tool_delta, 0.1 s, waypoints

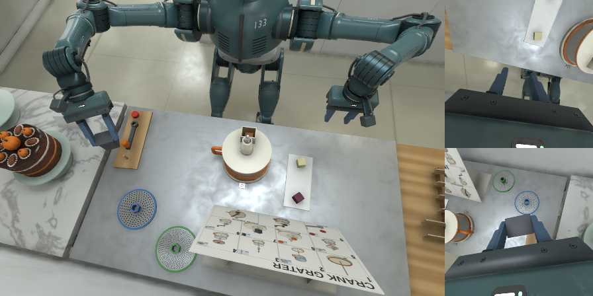R -369 567 279, 15 81 -57, -96 -1 -27, 49. L 298 627 352, 1 100 0, -99 1 17, 44. Base. Camera 1648, -6 92 39, 100 7 0

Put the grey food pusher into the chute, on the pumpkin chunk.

R500500502500500499490 L501500501500500500500 B471500501
